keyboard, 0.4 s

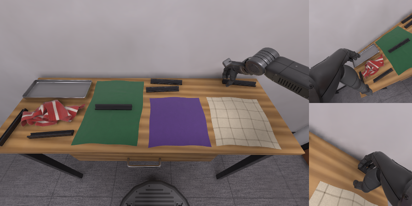R 360 474 511, 0 100 4, 9 -4 99, 41, tips 15 19 124, 21 75 125, 4 74 125, -13 75 122, -28 77 109. L -427 196 216, 0 100 0, 0 0 -100, 96, tips 15 12 123, 21 -106 124, 4 -106 125, -13 -107 122, -28 -104 102. Base. Head 0 50. Camera 1377, 0 79 61, 100 0 0

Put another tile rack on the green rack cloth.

R> d51 f7 w18 e1
